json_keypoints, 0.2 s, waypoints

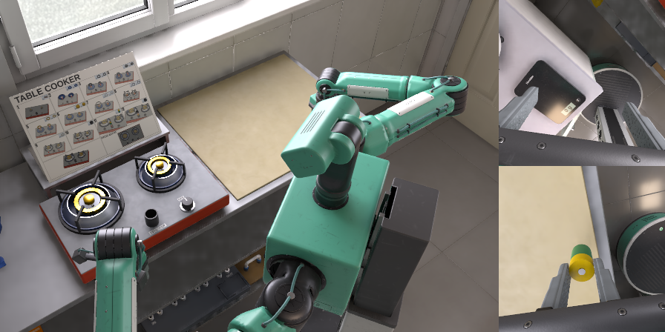R 193 -600 114, -1 -1 -100, -82 57 0, 30. L 406 310 322, 0 0 -100, 0 -100 0, 110. Base. Camera -18 764 1428, 22 -63 -75, -93 -36 3
{"right": {"points": [193.3, -599.2, 233.5, 213.1, -614.3, 113.5, 172.0, -585.4, 113.5]}, "left": {"points": [406.4, 309.7, 441.8, 406.2, 244.9, 321.7, 406.2, 374.9, 321.9]}, "base": [0.0, 0.0, 0.000]}

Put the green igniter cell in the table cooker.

{"right": {"points": [223.7, -557.7, 240.7, 231.6, -563.9, 120.7, 214.5, -551.9, 120.7]}, "left": {"points": [406.3, 309.8, 442.2, 406.0, 244.9, 322.2, 406.1, 374.9, 322.2]}}
